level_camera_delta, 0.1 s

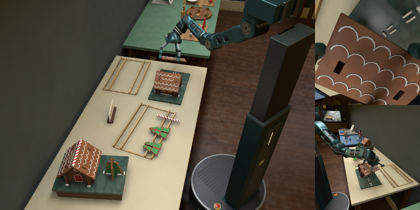R 89 1110 1654, -12 88 -47, 99 12 -3, 127, tips 0 -72 153, 62 36 153, -61 35 153. Base. Camera 1284, 0 68 74, 100 0 0

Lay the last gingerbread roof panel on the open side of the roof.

R493519464478515496485t500506501i491495502m509495502 B500500500
